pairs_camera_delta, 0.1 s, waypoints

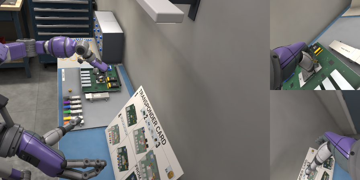R -106 118 484, 68 -13 72, 53 76 -37, 96, tips 15 -12 123, 21 106 124, 4 106 125, -13 107 122. L -206 -60 1281, -12 78 62, -99 -8 -9, 0, tips 16 -37 123, 16 -60 124, 7 -44 68, -10 -41 60. Base. Camera 815, 11 -78 -61

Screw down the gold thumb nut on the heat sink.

R: position x=+1 y=+0 z=+0 rotation rx=+0.0 ry=+0.0 rz=+0.1 | L: position x=+2 y=+1 z=+0 rotation rx=-3.1 ry=+18.9 rz=+14.5 thumb thumb_x=+4 thumb_y=-30 thumb_z=-15 index index_x=+6 index_y=+31 index_z=-15 middle middle_x=+0 middle_y=+0 middle_z=-2 ring ring_x=+0 ring_y=-1 ring_z=-2 | base forward=+0 left=+0 turn_left=+0.0
